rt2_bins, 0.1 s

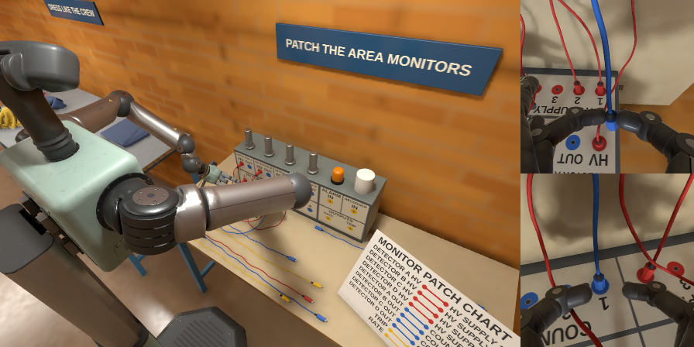R 633 -104 87, 58 18 -80, -5 98 18, 28, tips 0 -24 129, 23 100 132, 0 22 130, -23 101 130. L 559 125 165, 56 -1 -83, 4 100 1, 8, tips 0 18 130, 23 -76 146, 0 -8 132, -23 -77 146. Base. Camera -61 -646 1071, 56 48 -68, 59 -80 -9

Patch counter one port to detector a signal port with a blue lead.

0 120 126 141 127 129 123 201 128 128 128 128 128 128 128 128 128 128 128 128 129 120 131 131 129 125 255 128 128 128 128 128 128 128 128 128 128 128 128 128 128 128
